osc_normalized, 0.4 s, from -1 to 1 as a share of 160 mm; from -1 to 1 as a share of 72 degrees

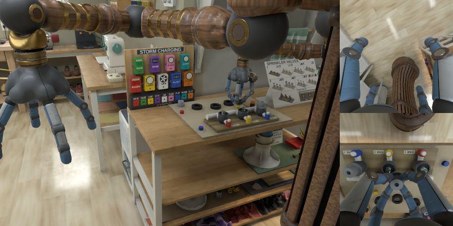R 501 -368 141, 1 0 -100, 90 43 1, 30, tips 0 -25 179, 26 0 179, 0 25 179, -24 0 178. L 375 624 327, 0 0 -100, 100 -1 0, 195, tips 0 110 179, 110 0 179, 0 -110 179, -110 0 179. Camera -231 768 639, 68 -60 -41, -66 -75 0

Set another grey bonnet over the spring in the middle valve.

[-0.151, -0.109, -0.009, 0.000, 0.000, 0.000, 0.84, 0.000, 0.000, 0.000, 0.000, 0.000, 0.000, 0.000, 0.000, 0.000, 0.000, 0.000, 0.000, 0.000, 0.000, 0.000, 0.000, 0.000, 0.000, -1.00, 0.000, 0.000, 0.000, 0.000, 0.000, 0.000, 0.000, 0.000, 0.000, 0.000, 0.000, 0.000]
